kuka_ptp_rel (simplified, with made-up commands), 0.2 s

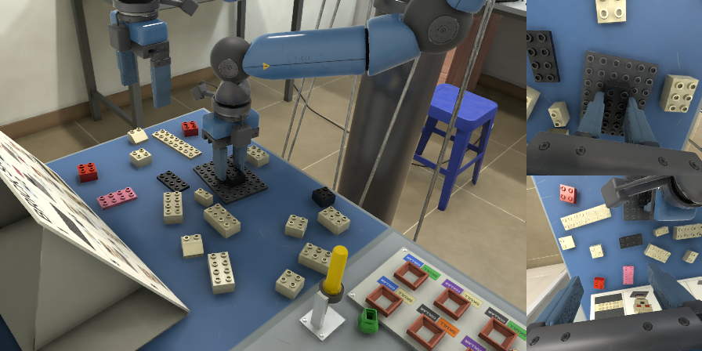R joints -5 -1 110 0 -109 5, 423 -184 185, 0 0 -100, 0 100 0, 94. L joints -51 5 73 0 -79 132, 317 -77 25, 0 0 -100, -99 15 0, 30. Torso joints 819. Base. Camera 785 457 539, -58 -55 -59, -72 69 7

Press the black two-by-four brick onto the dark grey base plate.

R: PTP_REL {A1 -0.01, A2 -0.09, A3 0.06, A4 0.00, A5 0.06, A6 0.01}
L: PTP_REL {A1 -0.05, A2 -0.07, A3 0.12, A4 -0.02, A5 -0.03, A6 0.05}
L: GRIP(41.4)
SET_base({forward 0.3, left -0.4, turn_left -0.01})
